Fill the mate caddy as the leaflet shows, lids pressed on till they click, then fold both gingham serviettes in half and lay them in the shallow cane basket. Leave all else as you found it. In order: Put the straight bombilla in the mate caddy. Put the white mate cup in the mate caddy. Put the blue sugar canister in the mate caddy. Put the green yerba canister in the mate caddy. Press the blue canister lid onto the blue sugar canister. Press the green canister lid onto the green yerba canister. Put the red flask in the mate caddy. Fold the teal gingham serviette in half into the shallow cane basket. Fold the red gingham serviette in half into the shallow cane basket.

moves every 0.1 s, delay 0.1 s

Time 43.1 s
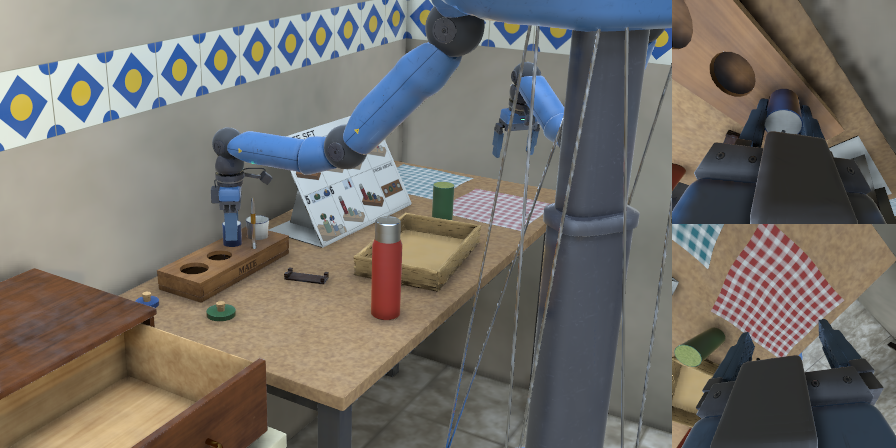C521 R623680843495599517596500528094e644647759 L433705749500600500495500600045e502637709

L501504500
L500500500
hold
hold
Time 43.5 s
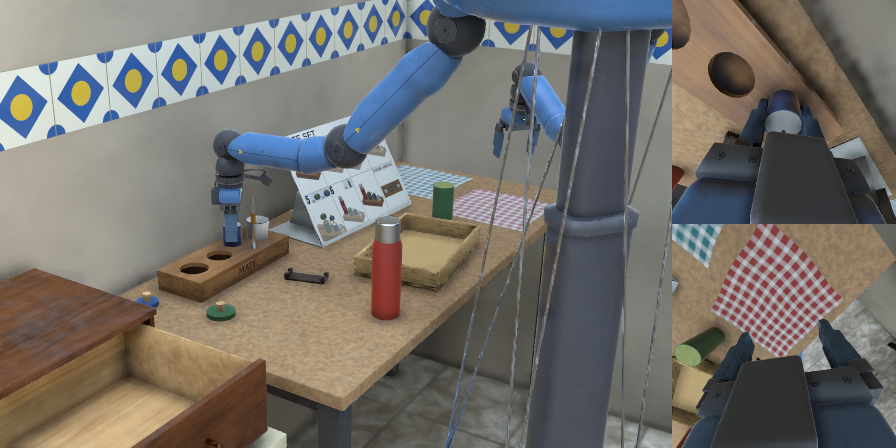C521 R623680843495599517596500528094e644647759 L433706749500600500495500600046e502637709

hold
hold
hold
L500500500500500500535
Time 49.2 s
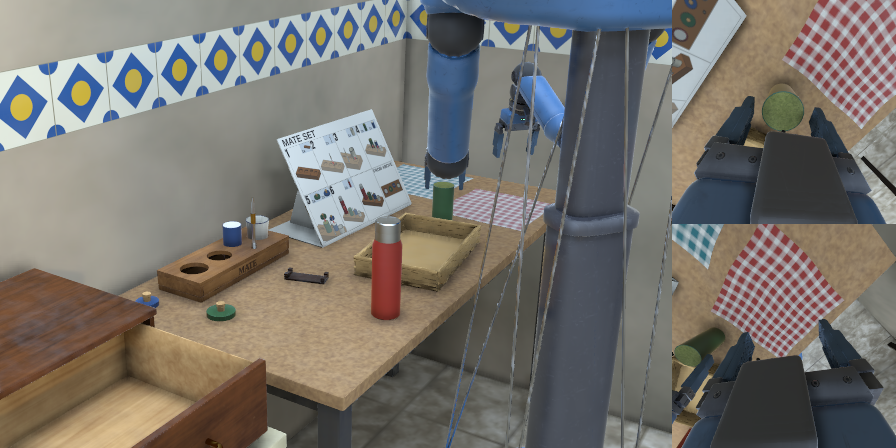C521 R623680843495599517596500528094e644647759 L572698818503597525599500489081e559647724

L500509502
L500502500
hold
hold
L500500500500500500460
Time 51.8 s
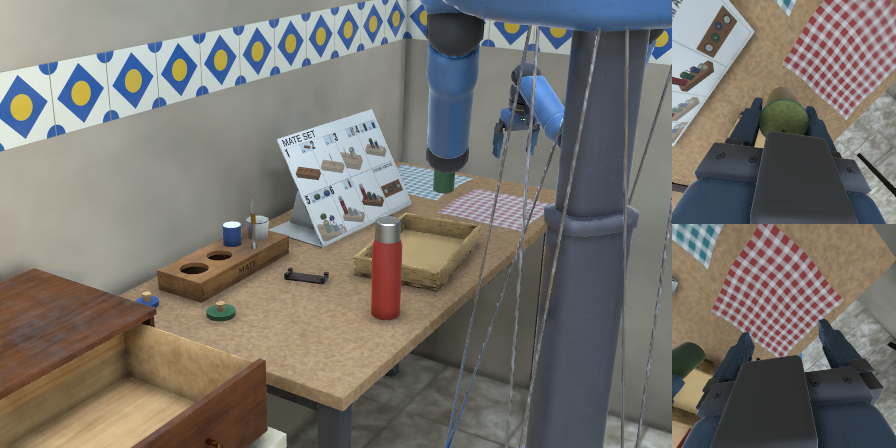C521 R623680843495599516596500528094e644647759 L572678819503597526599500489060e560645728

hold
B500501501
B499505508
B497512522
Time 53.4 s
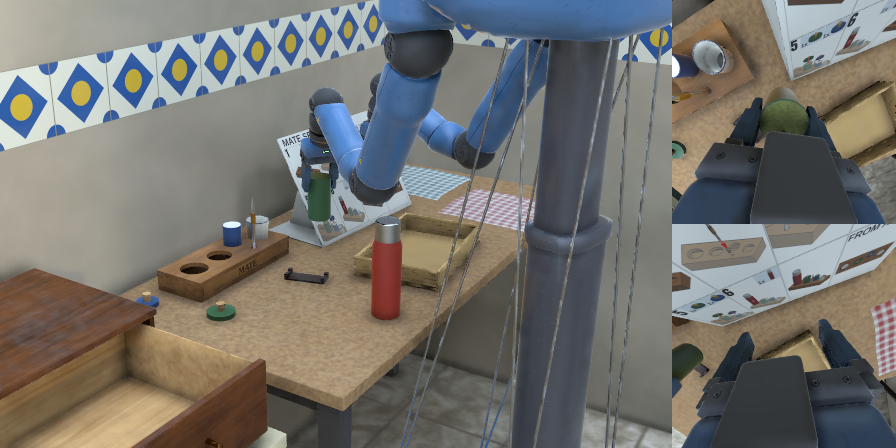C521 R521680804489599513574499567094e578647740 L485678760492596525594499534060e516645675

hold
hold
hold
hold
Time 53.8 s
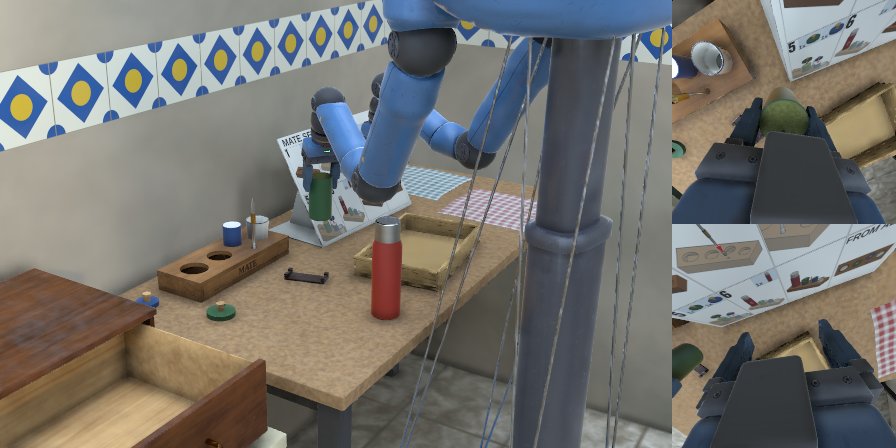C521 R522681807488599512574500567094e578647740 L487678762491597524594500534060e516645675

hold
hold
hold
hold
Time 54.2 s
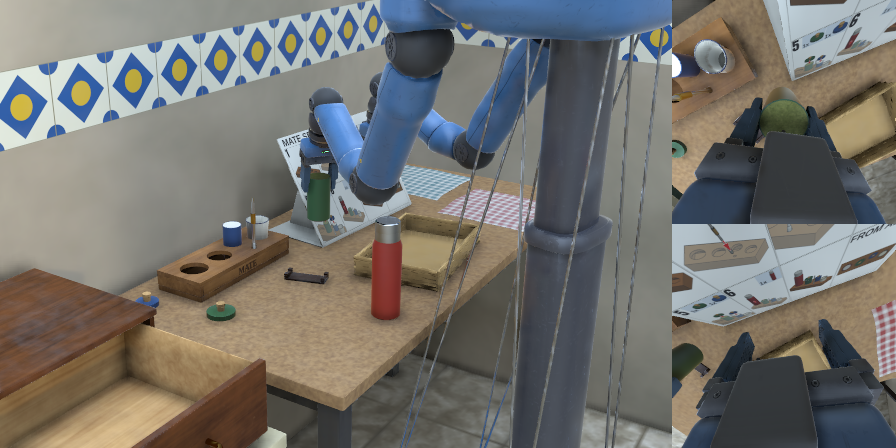C521 R521680805489599513574500567094e577647740 L486678761491597524594500534060e516645675

L495493495
L487485486500499500500
L477481475500498500500
L469482467500498500500
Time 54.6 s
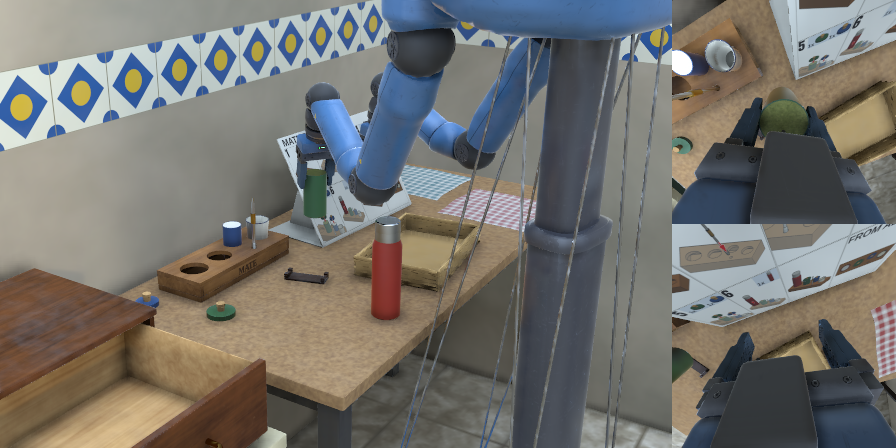C521 R521681806488599513574500567094e577647740 L482674758491597524594500535060e515645674

L465490463500498500500
L464500461500497500500
L465510461500496500500
L466517462499496500500
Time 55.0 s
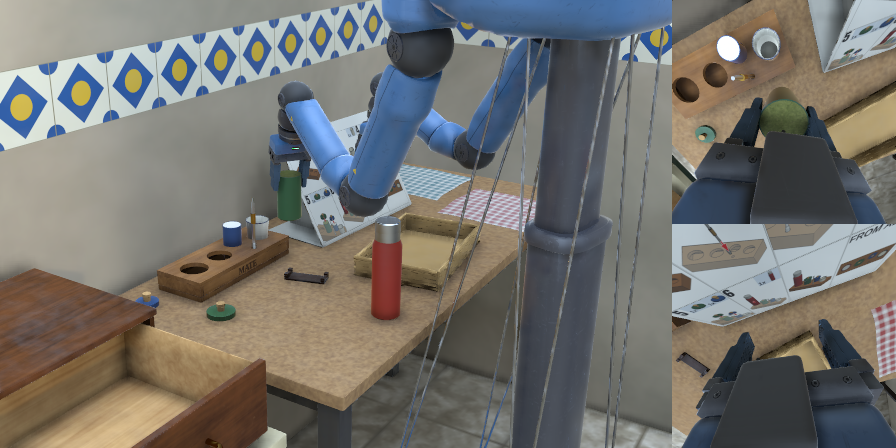C521 R521680806489599513574500567094e577647740 L466672741490596525592499539060e510648666

L464520464499496500500
L461519468500496501500
L456516479500495501500
L451512492500493500500
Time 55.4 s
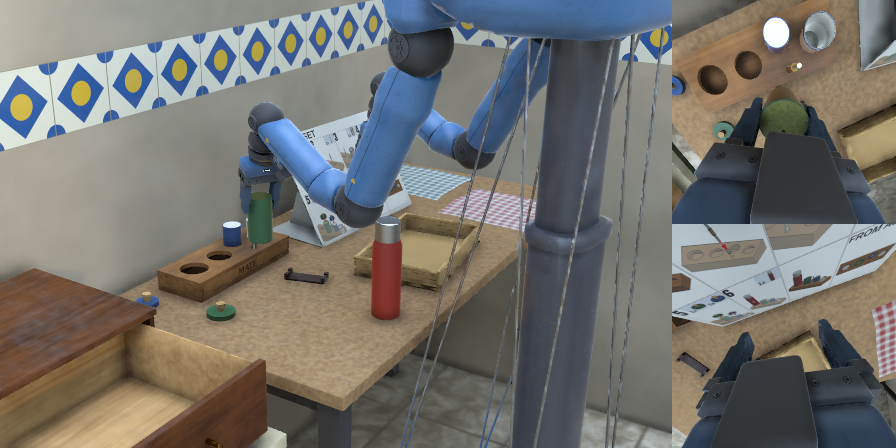C521 R521680805488599513574500567094e577647740 L449680726489597523590500544060e507651657

L451506507500492500500
L455503518499493501500
L470508516499495501500
L487514509
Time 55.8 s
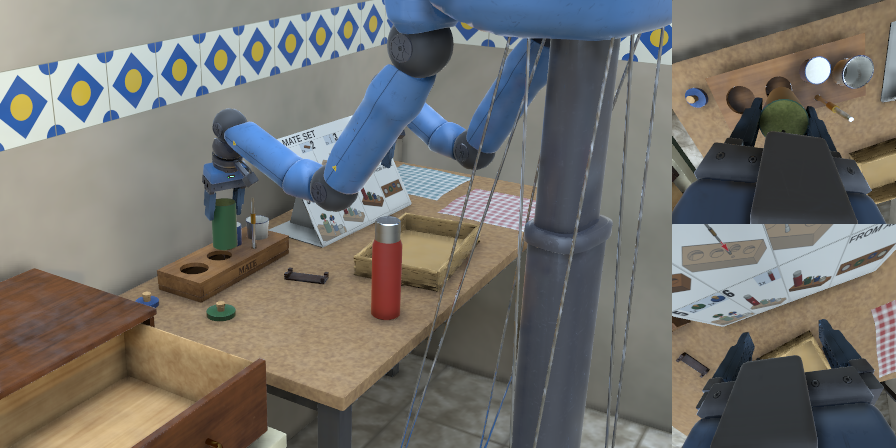C521 R521681806489599513574500567094e577647740 L428685730487597521584500554060e493643664

L497510503
hold
hold
hold
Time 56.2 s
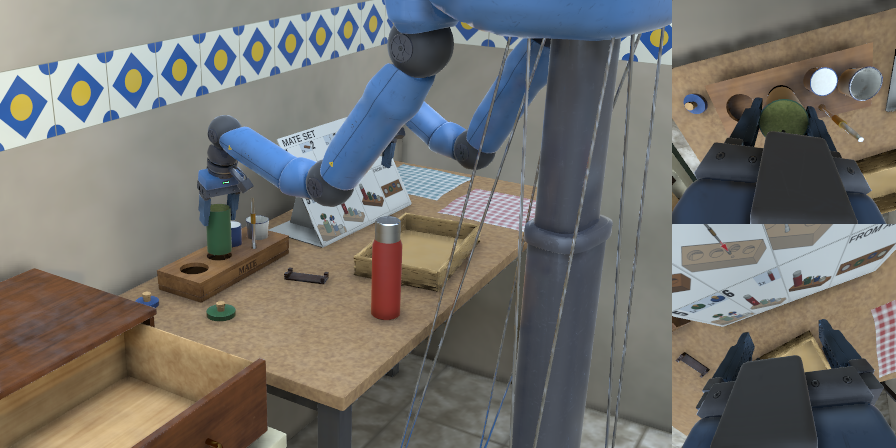C521 R521680805489599513574500567094e577647740 L427688731486597521584500554060e493642664

L500500501
L499502500
L499503499501500500500
L500504499
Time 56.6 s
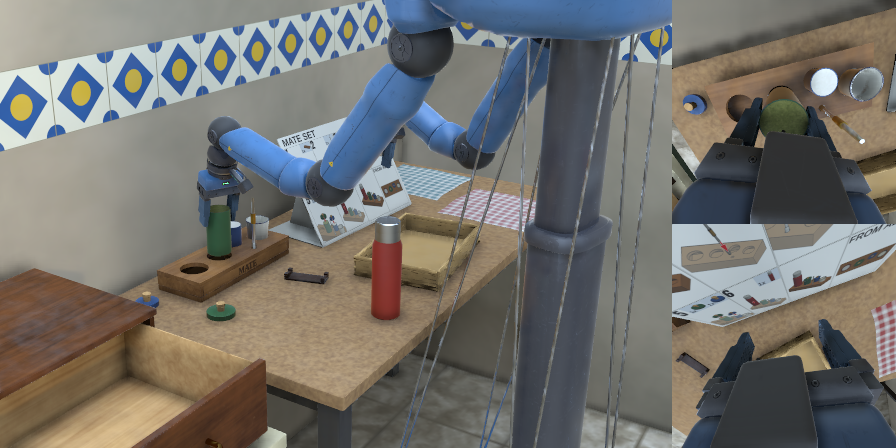C521 R521681806489599513574500567094e577647740 L426689731486597522584500554060e493642664

L501504499
L501505500
L501505500
L500505500
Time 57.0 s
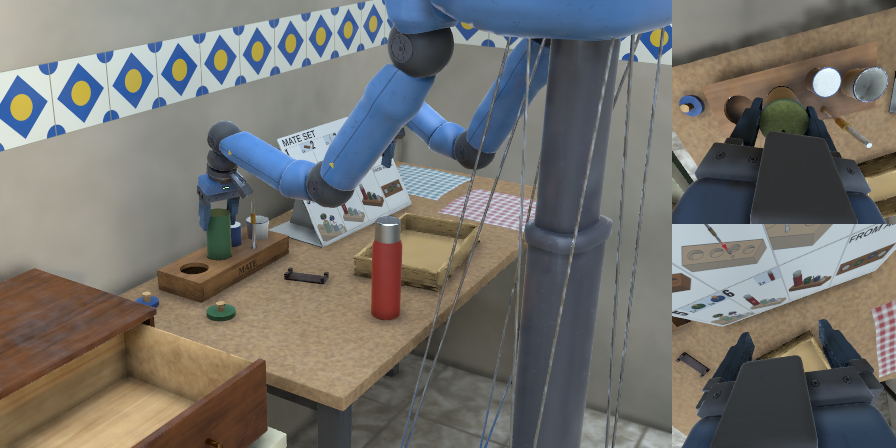C521 R521680806489599513574500567094e577647740 L426691731486597522584500554060e493643664

L500505500
L500504500
L501504500
L501504500
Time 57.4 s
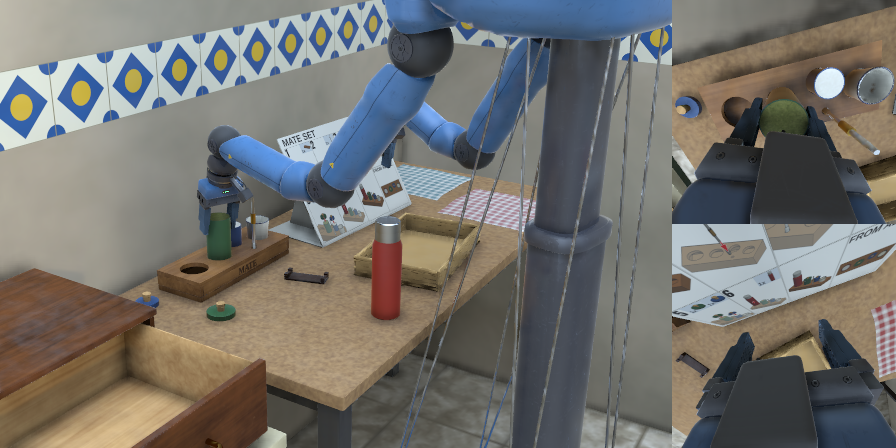C521 R521680806489599513574500567094e577647740 L426694731486597522584500554060e493643664

L501505499
L500505499
L500505500
L500504500
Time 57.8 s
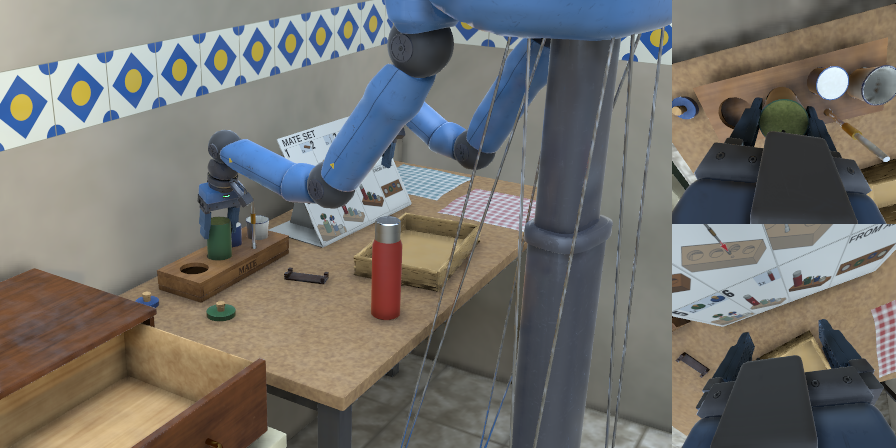C521 R521680806489599513574500567094e577647740 L427696731486597522584500554060e493643664

L500504500
L500504499
L500504500
L501505500
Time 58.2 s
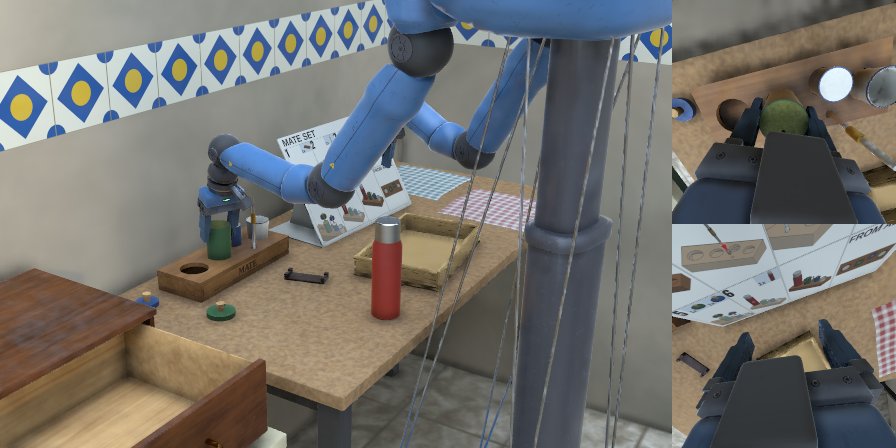C521 R521680806489599513574500567094e577647740 L426699731486597522584500554060e493643664

L501505500
hold
L500499500500500500500
L500499499
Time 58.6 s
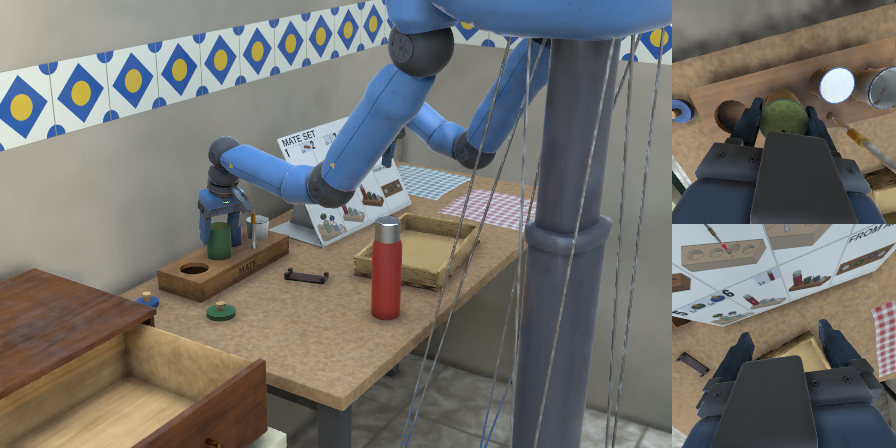C521 R521680806488599513574500567094e577647740 L426700731486596522584500554060e493643664

hold
hold
hold
hold
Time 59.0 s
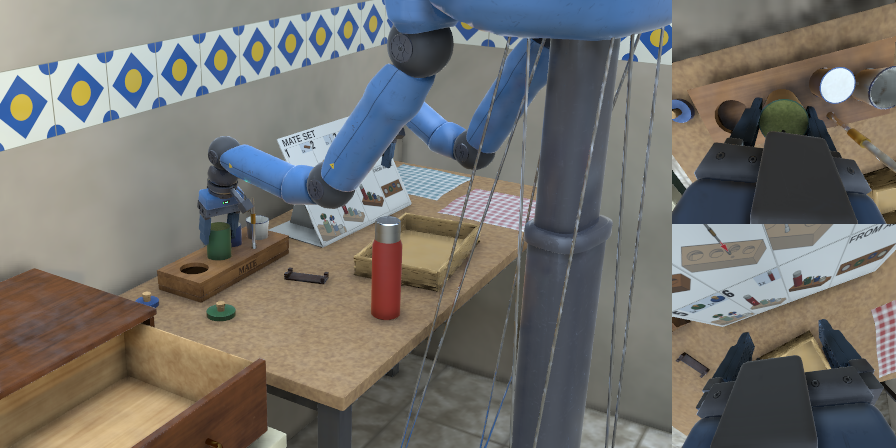C521 R521680806489599513574500567094e577647740 L426700731486596522584500554060e493643664

L501499500500500500511
L501500499
hold
hold
L500499500
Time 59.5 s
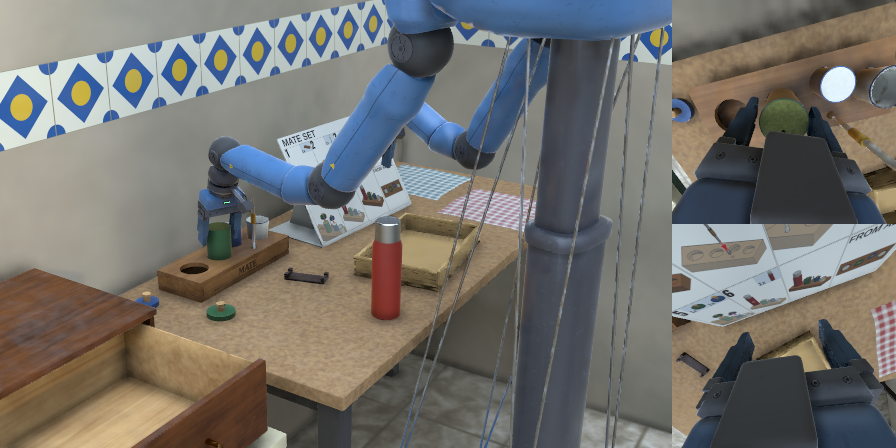C521 R521680806489599513574500567094e577647740 L426700731486596522584500554071e494643663

hold
hold
L501494499
L501484498
L498473494499498499500
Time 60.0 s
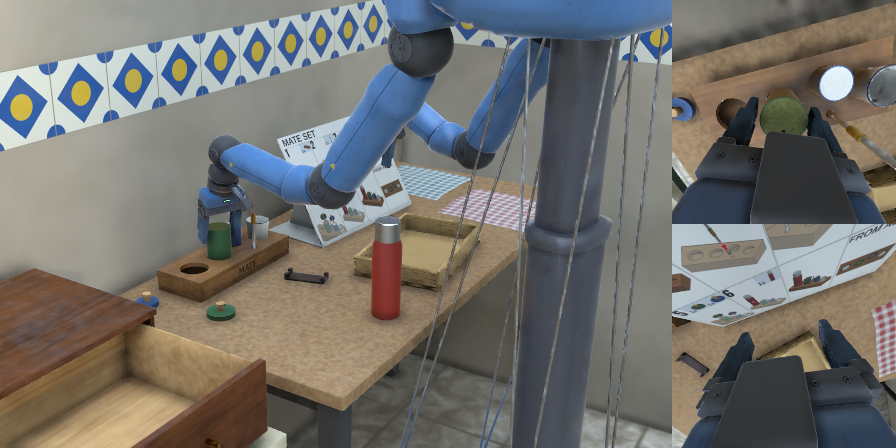C521 R521680806489599513574500567094e577647740 L427698730486596522584500554071e494643663

L494465487499495499500
L485471477499494499500
L474488466500495500500
L467498460
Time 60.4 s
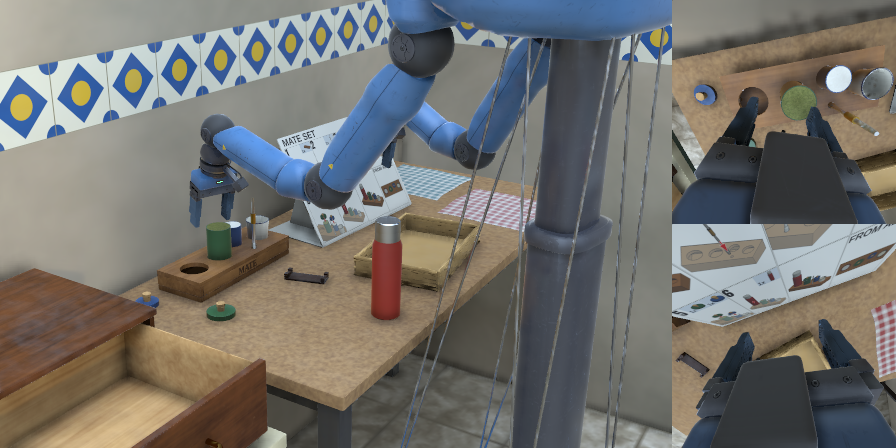C521 R521680806488599513574500567094e577647740 L422685723485597520580500560071e492643662

L466503458501500501500
L466505459502501502500
L467507459502500502500
L468512461
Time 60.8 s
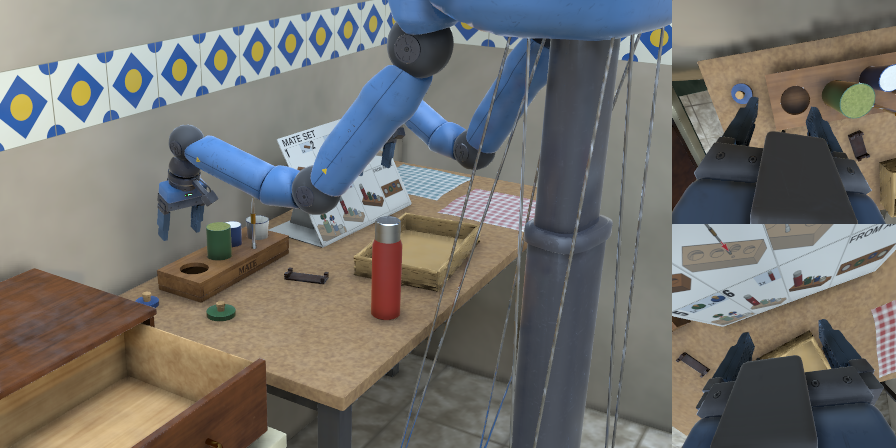C521 R521680805489599513574500567094e577647740 L406687704484596523580499560071e486643654

L470519464501498501500
L475529470500496500500
L482539479498494499500
L489538488498494499500
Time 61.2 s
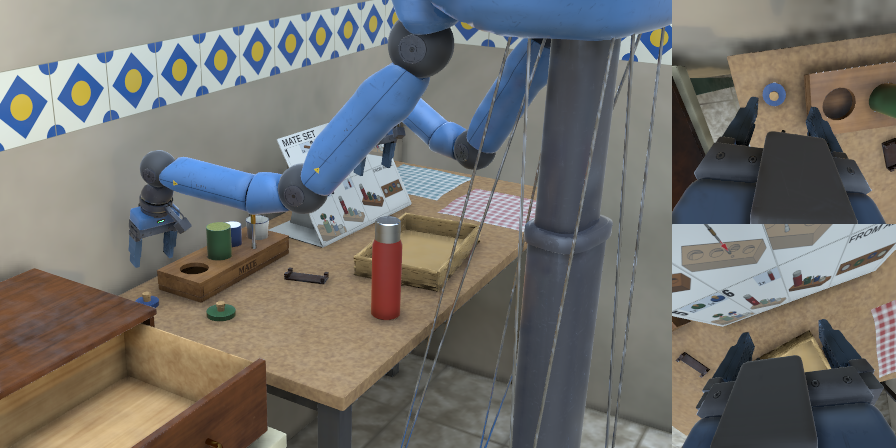C521 R521680805488599513574500567094e577647740 L394698690483596522577499564071e480640649

L496530496498495499500
L500517500498497500500
L501506501499499500500
hold
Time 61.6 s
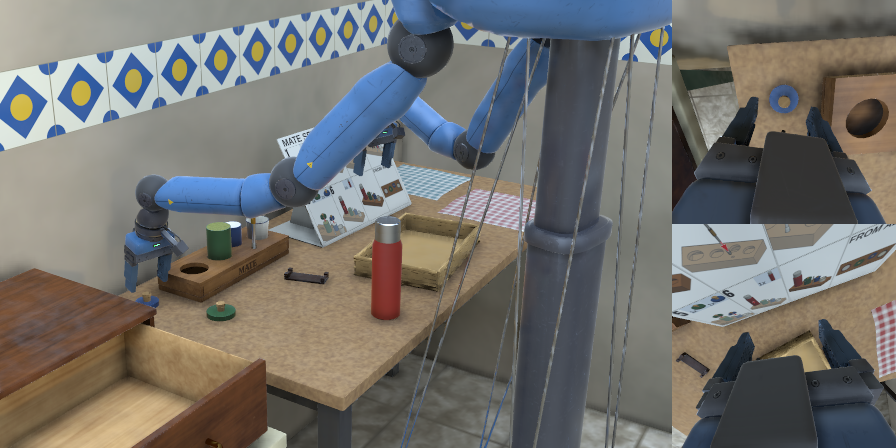C521 R521680806489599513574500567094e577647740 L392709688483597519573500568071e476637649

hold
L501501500500500500472
L500509501
L499517502
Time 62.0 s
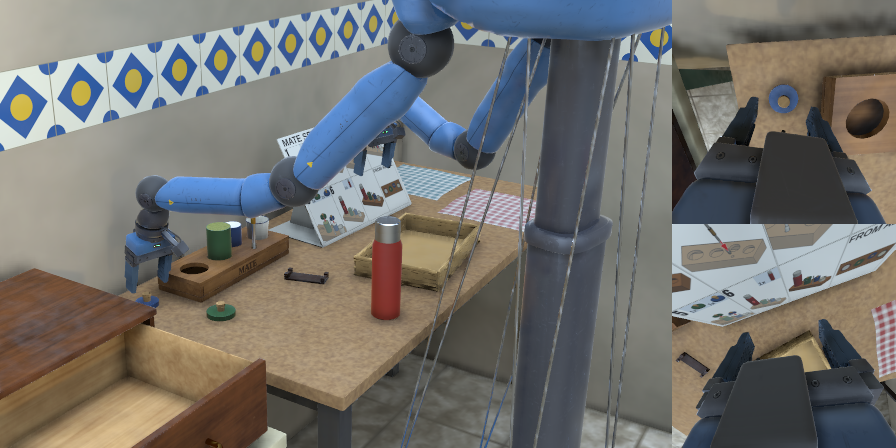C521 R521680805489599513574500567094e577647740 L392710688483597519573500568070e476637649

L498520502
L498519502
L499511501
hold
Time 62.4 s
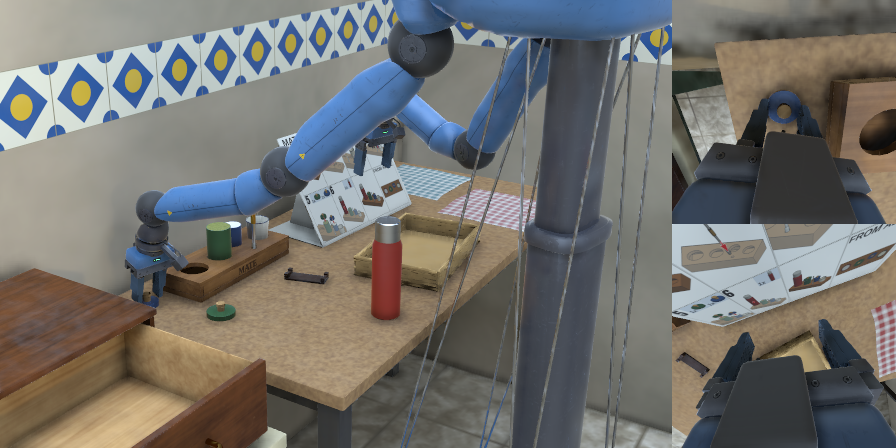C521 R521680806489599513574500567094e577647740 L391719689483597519573500568043e471632651

hold
hold
hold
L500500500500500500460
L500500500500500500460
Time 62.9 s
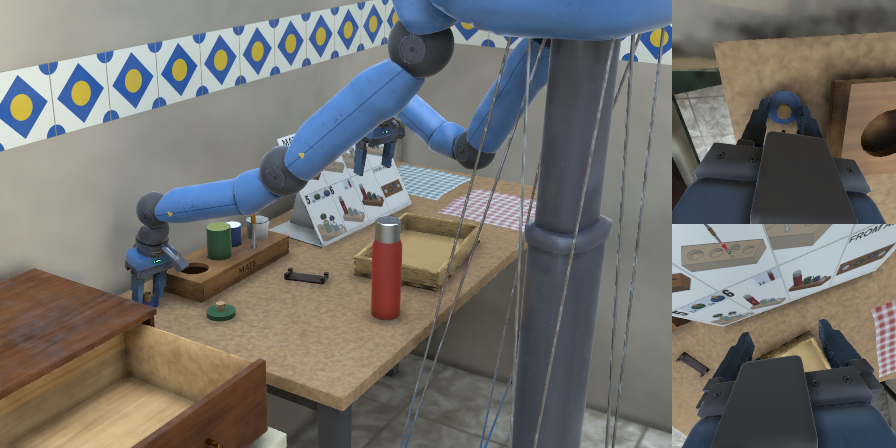C521 R521680806489599513574500567094e577647740 L391719689483597519573500568043e471632651

L500499500500500500460
hold
hold
L500500500500500500473
hold
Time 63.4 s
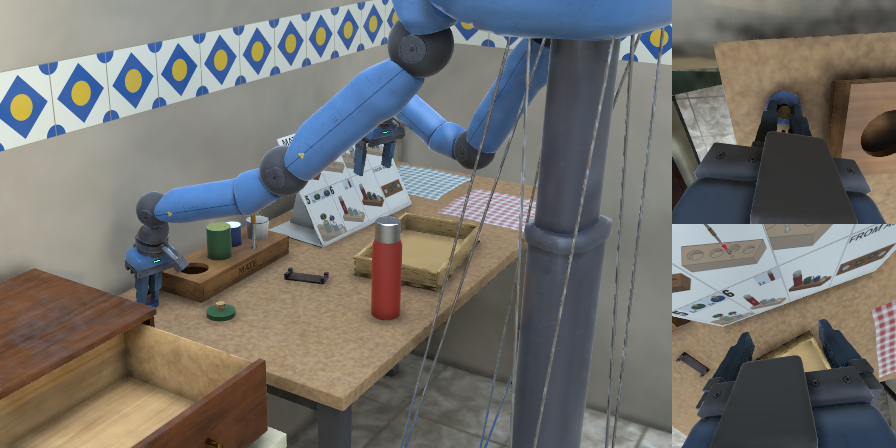C521 R521680806489599513574500567094e577647740 L391719689483597519573500568019e471632651

hold
hold
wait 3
L501490500
L501478501500501500500
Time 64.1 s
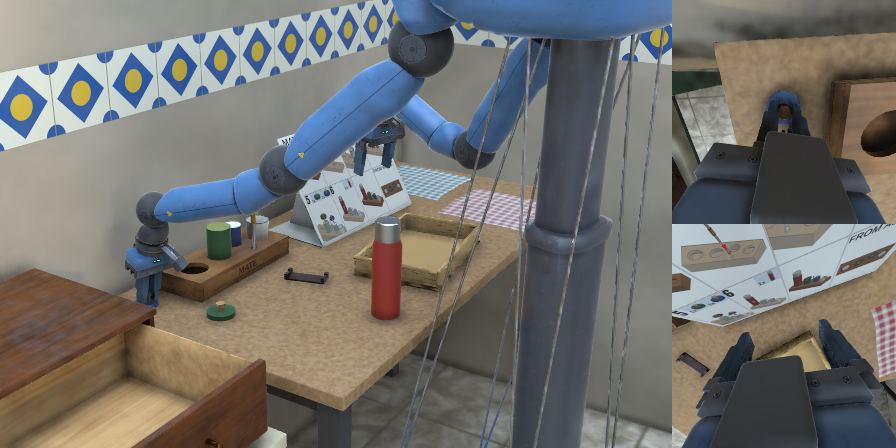C521 R521680806489599513574500567094e577647740 L391718689483597519573500568018e472633651

L503465504501505501500
L507456507502509501500
L512455514502513501500
L516458521502516501500
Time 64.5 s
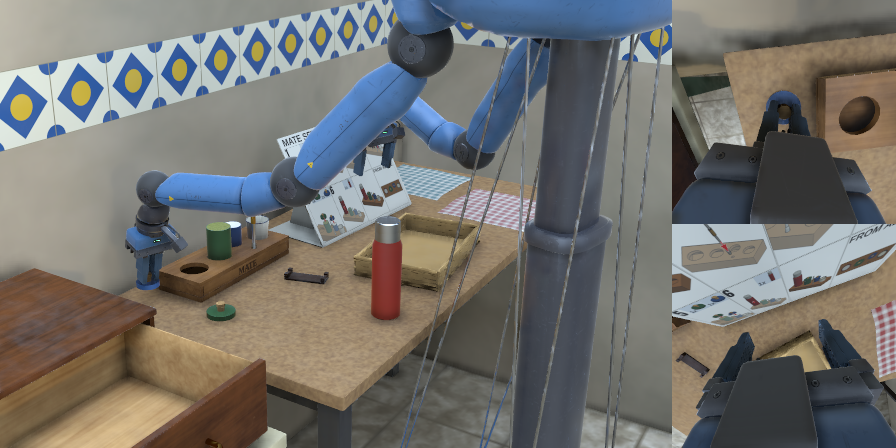C521 R521680806489599513574500567094e577647740 L393704690483596521578500563018e477638649

L521464528503517501500
L524472535503518501500
L526478539503518501500
L528480541504518501500
